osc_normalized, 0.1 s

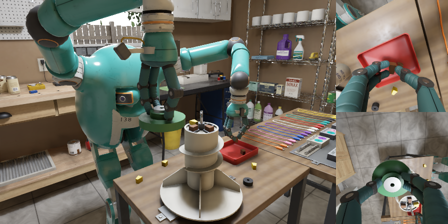R 624 -167 334, -1 0 -100, -100 0 1, 39, tips 0 -29 144, 12 26 146, -12 29 146. L 427 323 81, -1 1 -100, 41 91 0, 10, tips 0 14 145, 12 -13 147, -12 -12 146. Base. Camera 993 -393 459, -80 53 -29, 56 83 -3

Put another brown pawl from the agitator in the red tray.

[0.000, 0.000, 0.000, 0.000, 0.000, 0.000, 0.62, 0.000, 0.000, 0.000, 0.000, 0.000, 0.000, 0.000, 0.000, 0.000, -0.011, 0.024, -0.017, -0.002, -0.001, 0.018, 1.00, 0.000, 0.000, 0.000, 0.000, 0.000, 0.000, 0.000, 0.000, 0.000, 0.000, 0.000, 0.000]
